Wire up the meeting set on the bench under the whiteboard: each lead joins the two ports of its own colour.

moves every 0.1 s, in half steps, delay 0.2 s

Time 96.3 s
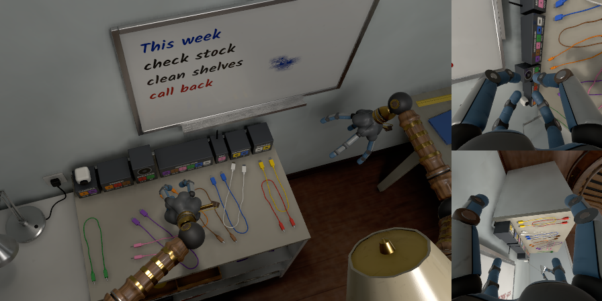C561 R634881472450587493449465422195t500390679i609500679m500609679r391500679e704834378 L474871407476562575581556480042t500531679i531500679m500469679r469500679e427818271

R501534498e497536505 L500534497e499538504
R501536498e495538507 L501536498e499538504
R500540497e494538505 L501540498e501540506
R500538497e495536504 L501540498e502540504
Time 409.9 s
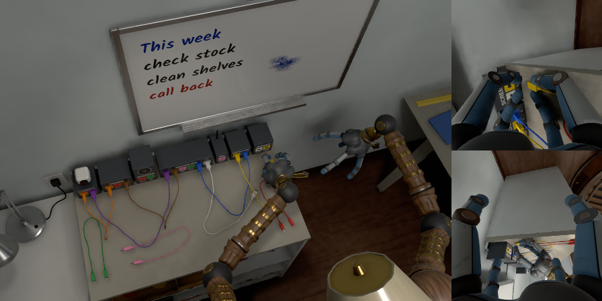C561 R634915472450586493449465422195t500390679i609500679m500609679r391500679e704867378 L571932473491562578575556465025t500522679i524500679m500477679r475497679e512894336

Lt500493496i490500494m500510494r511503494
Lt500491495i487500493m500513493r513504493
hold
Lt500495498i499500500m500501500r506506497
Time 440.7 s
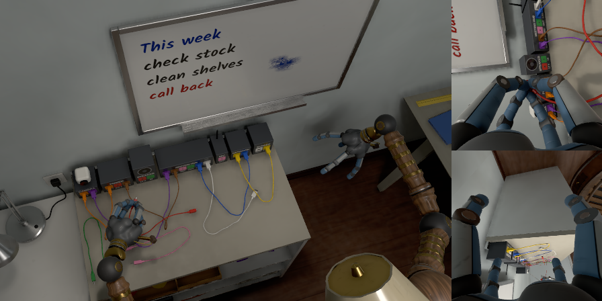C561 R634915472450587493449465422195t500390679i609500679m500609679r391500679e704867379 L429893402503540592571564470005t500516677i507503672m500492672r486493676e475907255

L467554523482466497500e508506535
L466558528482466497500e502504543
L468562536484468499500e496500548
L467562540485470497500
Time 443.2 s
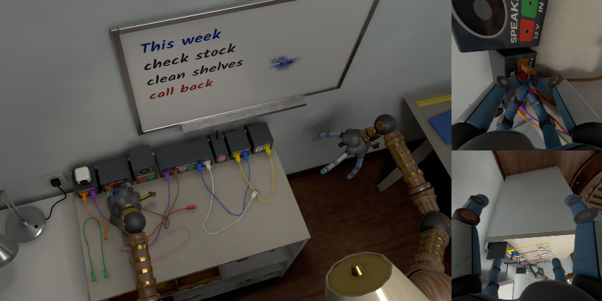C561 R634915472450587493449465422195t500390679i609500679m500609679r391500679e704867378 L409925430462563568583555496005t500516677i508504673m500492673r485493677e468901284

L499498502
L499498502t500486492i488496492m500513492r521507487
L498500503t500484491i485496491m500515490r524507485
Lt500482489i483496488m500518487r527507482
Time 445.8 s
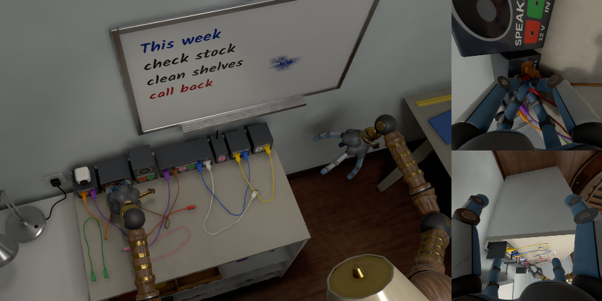C561 R634915472450587494449465422195t500390679i609500679m500609679r391500679e704867379 L408925432462563567583555496004t500516677i506504672m500492673r487493677e467899287

hold
L497502508t500480487i480496485m500522484r530505478
L497496508t500490494i494496495m500508494r515504490
L497492508t500503500i511496504m500491503r497507499
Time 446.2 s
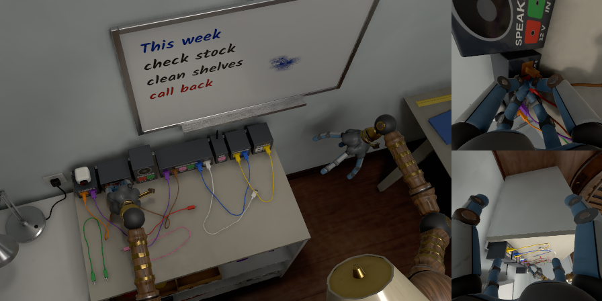C561 R634915472450587493449465422195t500390679i609500679m500609679r391500679e704867379 L408925432462563567584555496004t500516677i506504672m500492673r487493677e466899287

L498492503t500506502i515496506m500487506r492507502
Lt500511502i517497506m499484505r488508502
Lt500511502i517497506m499489504r488506503
Lt500510502i518497506m500491502r490506502
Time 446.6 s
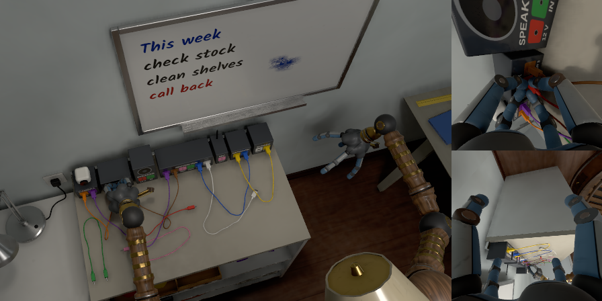C561 R634915472450587493449465422195t500390679i609500679m500609679r391500679e704867379 L408924433462563568583555496019t500520678i513503674m500482677r480497678e466899287

Lt500509503i519496507m501493503r492504502
L505500503i519496506m501494502
L504498501i520495507
L506498495t500506502i520495508m502496502
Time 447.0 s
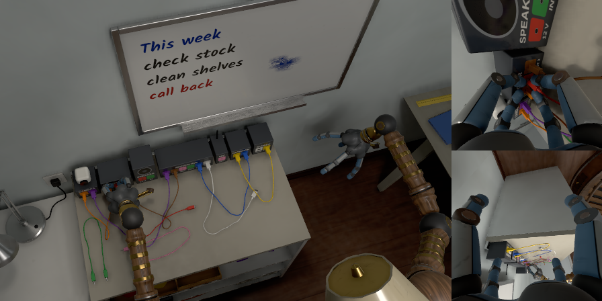C561 R634915472450587493449465422195t500390679i609500679m500609679r391500679e704867379 L408923432462563568583555496031t500526678i518502675m499475678r472502679e466899287

L510498485i520495508r499499501e504504491
L514500473t500503501i519495507m500501499e508510481
L513502468503502502500i516497505m499503499r502498500
L507512473511512505500t500500501i504500502r504498499
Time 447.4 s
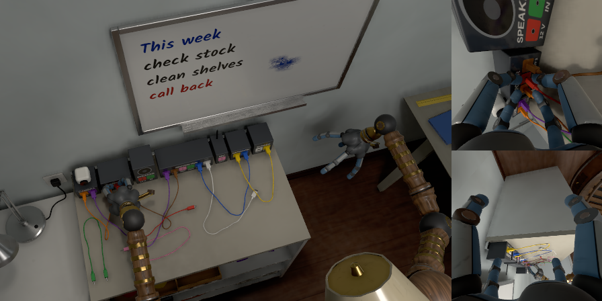C561 R634915472450587493449465422195t500390679i609500679m500609679r391500679e704867378 L410923428462562568583555496038t500530680i536497682m500472679r470502680e468901284

L503522482519522508500t500497500i490503498m500503500r505499499
L496522488523524509500t500494498i484503494m500505498r507499497
L497518491521522508500t500485493i473502487m500518491r518500491
L496512492514514505500t500495498i490501496m500505498r505500498
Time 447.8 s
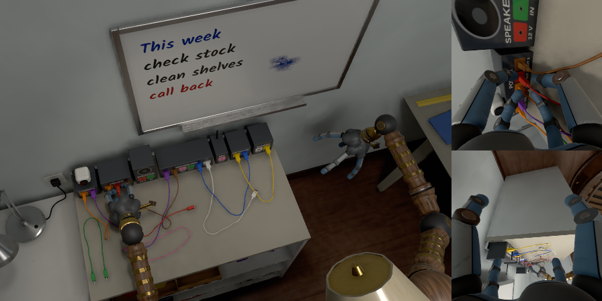C561 R634915472450587493449465422195t500390679i609500679m500609679r391500679e704867378 L410927425470550581579561492029t500526679i528499679m500477678r477500678e473906274

L498506496508506503500t500491496i486501493m500512494r512500494
L500502497t500488493i483501490m500516490r516500490
Lt500505502i507500504m500491504r491500504
Lt500510505m500486507r486499507
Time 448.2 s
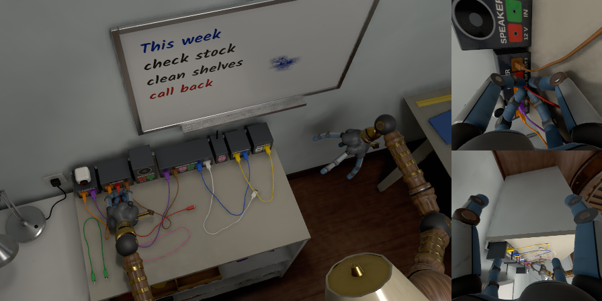C561 R634915472450587493449465422195t500390679i609500679m500609679r391500679e704867378 L410929425472545585577563492005t500515674i512500672m500490672r489500672e474906271

Li516499509m500484508r483499509
Li507500503m500493503r493500503
Li502500501r499500501
L501498498i499500499
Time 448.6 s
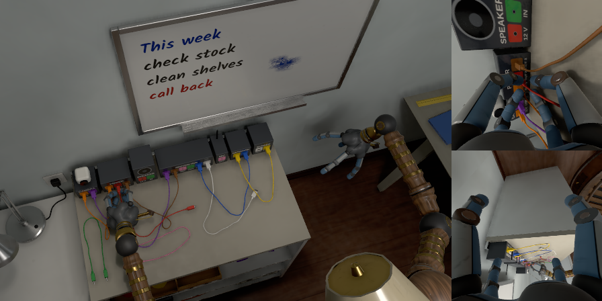C561 R634915472450587493449465422195t500390679i609500679m500609679r391500679e704867378 L410928425472545585577563491030t500525679i525500679m500475679r475500679e474906271

L503498500
Lm500501499
Lm500501500
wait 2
L500498497t500495500i495500500m500505500r506500499
L499498494500502500500
L499496494t500495500i495500500m500506500r506500500
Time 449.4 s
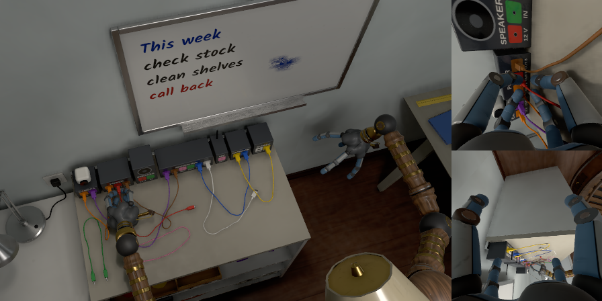C561 R634915472450587493449465422195t500390679i609500679m500609679r391500679e704867378 L410928425472545585577563491028t500524679i524500679m500477679r476500679e474906271

Lt500495500i495500500m500506500r505500500
Lt500495500i495500500m500506500r505500500
Lt500495500i495500500m500506500r506500500
L500496497t500495500i494500500m500506499r506500500
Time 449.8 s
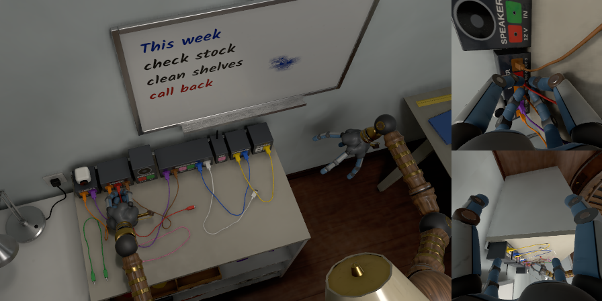C561 R634915472450587493449465422195t500390679i609500679m500609679r391500679e704867378 L410928424473545585577563491015t500518679i518500679m500483680r483500679e473906270

L498496499t500495500i494500500m500507499r506500500
L499496502t500495500i499500499m500502499r506500499
L499498504t500494500r508500500
L498498506t500499499r509500501
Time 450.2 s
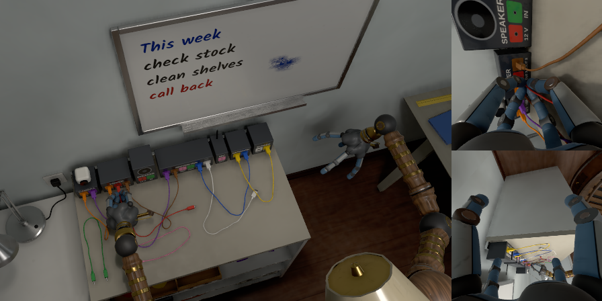C561 R634915472450587493449465422195t500390679i609500679m500609679r391500679e704867378 L410927424473545585577563491005t500512680i514500680m500487680r488500680e473906270

L500500507r509500500
L499500509t500492495i490500495m500511494r513500491
L498500510t500485493i482500491m500519490r521499484
L496502509t500481490i476499486m501525485r527499478e483488510
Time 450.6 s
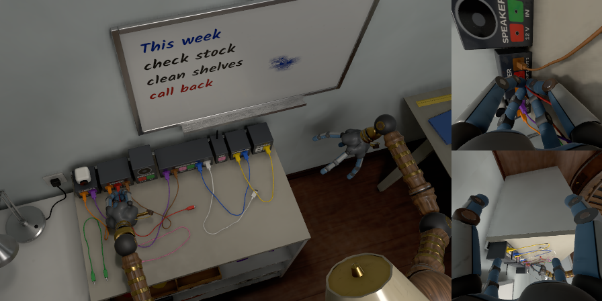C561 R634915472450587493449465422195t500390679i609500679m500609679r391500679e704867379 L410927425473545585577563491004t500512679i515501678m499488679r490501684e472906271

L495504511m501524485r527500481
L496506512498500499500r526501482
L497508515
L496508517
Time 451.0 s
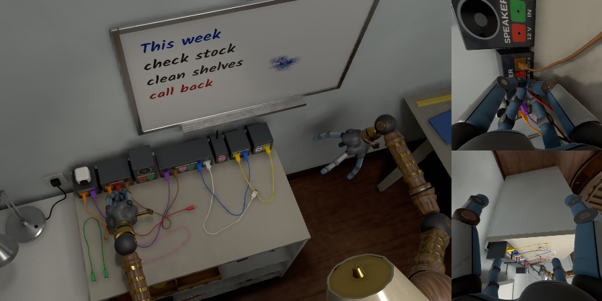C561 R634915471450587493449465422195t500390679i609500679m500609679r391500679e704867379 L410927426473545585577563491001t500509679i513503678m499489679r491499681e471904271

L495508518
L495510518
L495510518
hold
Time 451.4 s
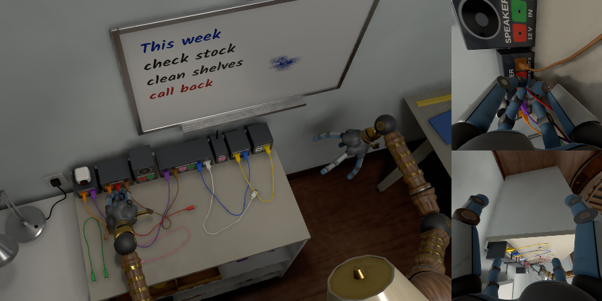C561 R634915471450586493449465422195t500390679i609500679m500609679r391500679e703867379 L409926426473545585577563491001t500510679i513503678m499489679r491500680e471904271

hold
L496512519
L495514521
hold
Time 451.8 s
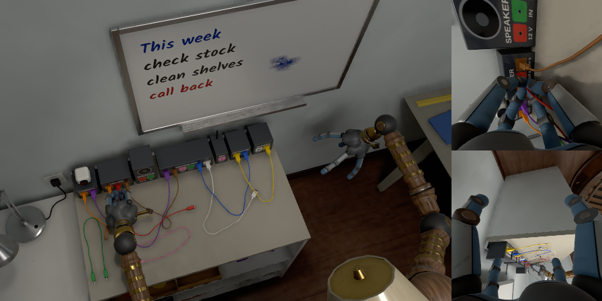C561 R634915471450586494449465422195t500390679i609500679m500609679r391500679e703867379 L409926426473545585577563491001t500510680i513504678m499489678r491500680e471904271

L497516522
L496516524
L497516525
hold
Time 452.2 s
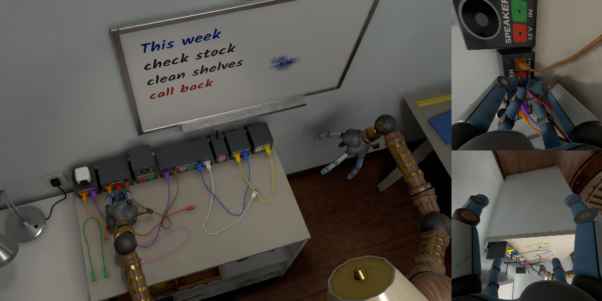C561 R634915471450587494449465422195t500390679i609500679m500609679r391500679e703867379 L409927427473544585577563491001t500511680i512505678m499490678r491501680e470904272

hold
hold
L499506509t500483489i480495488m501520488r524499484
L500500500t500484490i482496489m501519489r523499485
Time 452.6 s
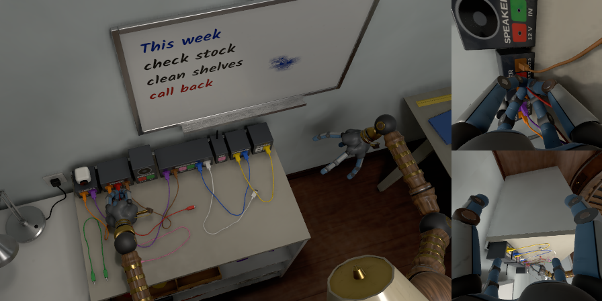C561 R634915472450587494449465422195t500390679i609500679m500609679r391500679e703867379 L409927427473544585577563492001t500511680i512505678m500490678r491501681e471904272

L500498500t500491493i489496493m500511493r514499490
L500498500t500505497i503496498m500495498r496499496
L502496501t500514499i513496501m500485501r484499498
L501492498t500516500i515496502m501482502r482500499
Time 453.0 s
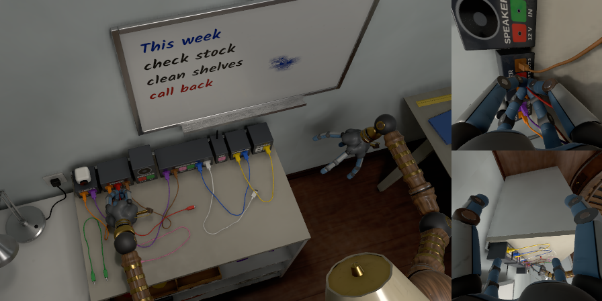C561 R634915472450587494448465422195t500390679i609500679m500609679r391500679e704867379 L409927427473545585577563491005t500513678i513503676m499489676r489500678e471905272

L502486494t500512501i513498503r482500501
L502482490t500504500i506499501m500494501r488500501
L503474485r492500501
L505468482
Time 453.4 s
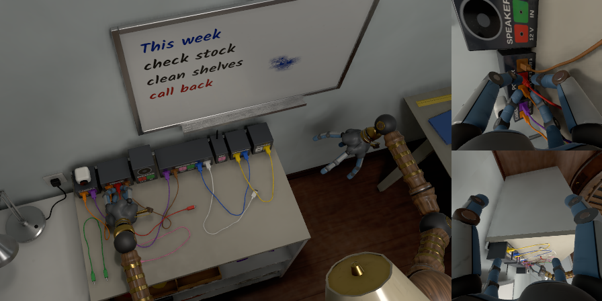C561 R634915472450587493449465422195t500390679i609500679m500609679r391500679e704867378 L410924426473546585577563491035t500527679i527500679m500473679r470500678e471905271

L518464481498510499500
L531466480497522500500r500499500e463478472
L538472480497530500500r504499500
L543480484497534498500r505500500
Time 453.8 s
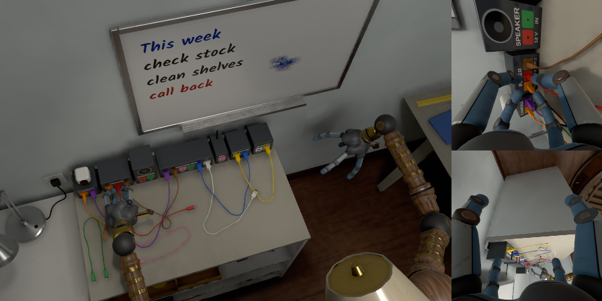C561 R634915472450587493449465422195t500390679i609500679m500609679r391500679e704867378 L414917422480546586576563484035t500527679i527500679m500473679r467500679e469903267

L545486488494538498500r505500500
L547488489496538499500
L546490490496538499500
L547492492496538499500
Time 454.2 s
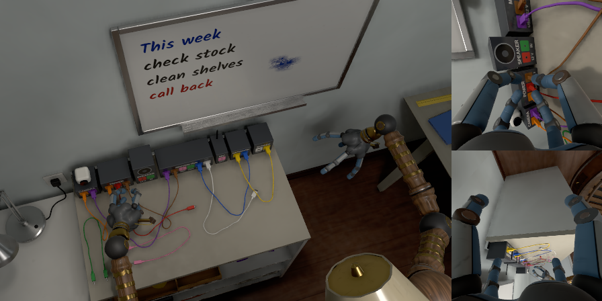C561 R634915472450587493449465422195t500390679i609500679m500609679r391500679e704867378 L424914419503549587569562463035t500527679i527500679m500473679r472500679e459896261

L547492492496538499500
L546494493496538499500e463464518
L546496493494538501500e464464524
L546498493496538502500e471470531
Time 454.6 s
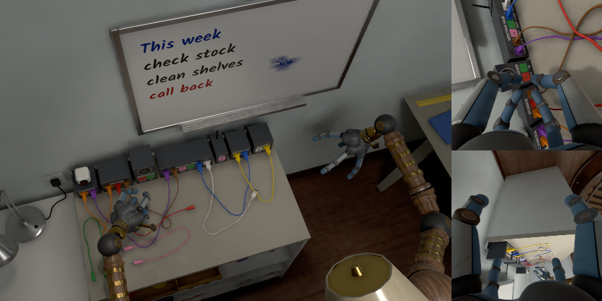C561 R634915472450587493449465422195t500390679i609500679m500609679r391500679e704867378 L436913418526552581556560443035t500527679i527500679m500473679r473500679e452889263

L547498496496538502500e475472536
L548498497496538502500e476472542
L548500494496538502500e479472544
L548504494496536502500e482474546
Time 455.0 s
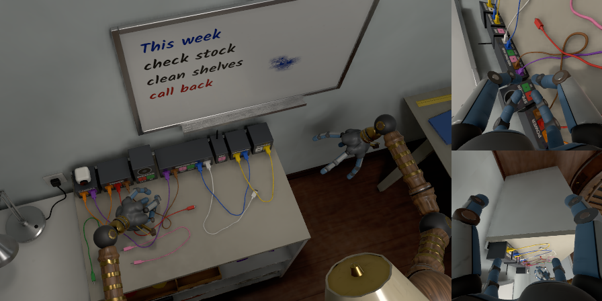C561 R634915472450587493449465422195t500390679i609500679m500609679r391500679e704867378 L448913416549556567533559426035t500527679i527500679m500473679r473500679e446884269

L548504497496536502500e484474550
L551506497496536502500e488476555
L550508498498536503500e490476556
L550512498498536503500
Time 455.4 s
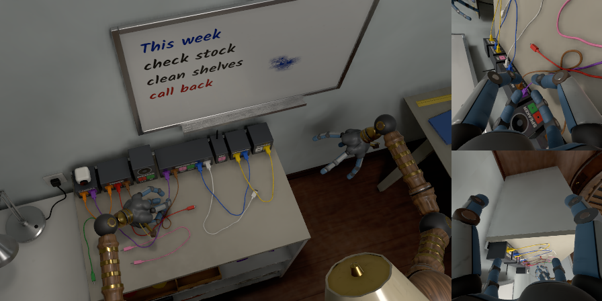C561 R634915472450587493449465422195t500390679i609500679m500609679r391500679e704867378 L458914415563558552513557419035t500527679i527500679m500473679r473500679e443878278

L553516498498536503500
L552522499498534503500
L543526501498524503500
L530526502499514502500
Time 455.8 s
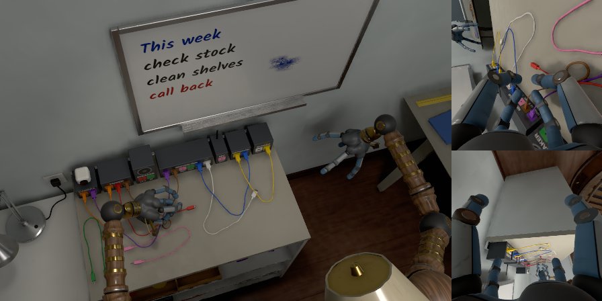C561 R634915472450587493449465422195t500390679i609500679m500609679r391500679e704867378 L470919414573560532489556418035t500527679i527500679m500473679r473500679e443875290

L516518499499508502500
L507506497
hold
hold
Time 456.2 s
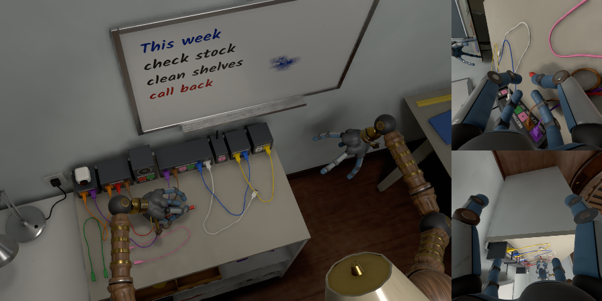C561 R634915472450587493449465422195t500390679i609500679m500609679r391500679e704867378 L475923415575561526483555419035t500527679i527500679m500473679r473500679e444875294

hold
L518512505502500501500e505502513
L534526511e513508516
L535530512e516512519
L526530508e514512515
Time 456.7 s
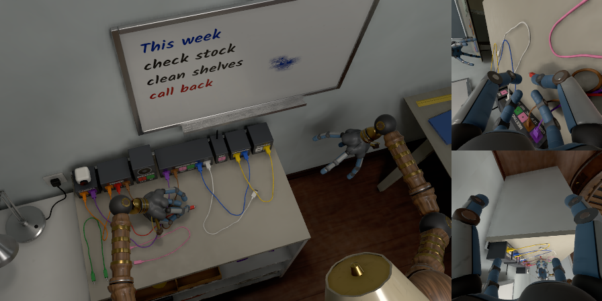C561 R634915472450587493449465422195t500390679i609500679m500609679r391500679e704867378 L478925416574562526482556419035t500527679i527500679m500473679r473500679e446876295

L515524503
L506516499
L501508498
Lt500499501i497500500m500503500r502501501
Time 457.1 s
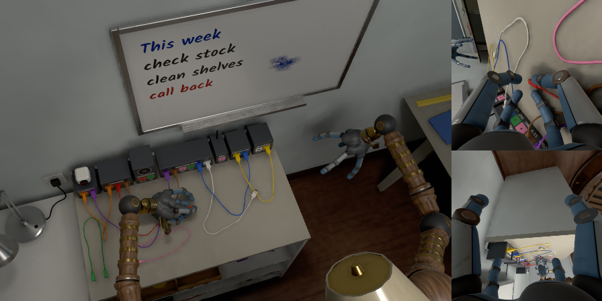C561 R634915472450587493449465422195t500390679i609500679m500609679r391500679e704867378 L482931418574562526482556419034t500526678i527500679m500473679r474499678e448878296

L501504498t500497501i495500500m500505500r504502501
Lt500497501i495500500m500505500
L501504498t500496501i495500500m500506500r505502500
L502504497t500496501i495500500m500506500r505501500
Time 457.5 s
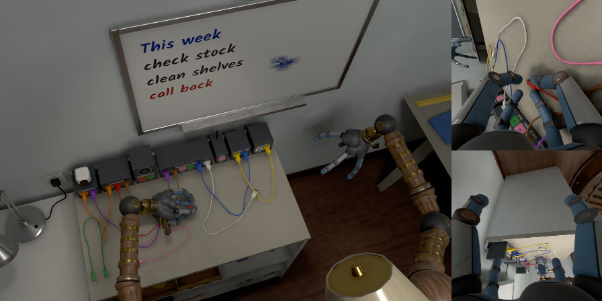C561 R634915472450587493449465422195t500390679i609500679m500609679r391500679e704867378 L482932418574562526482556419027t500523678i524500679m500476679r477499679e448879296

L502504497t500499500i497500499m500503499r503501499
Lt500495497i490500495m500509495r510502495
Lt500491495i485500492m500514492r516503492
Li486500493m500514493r517503492
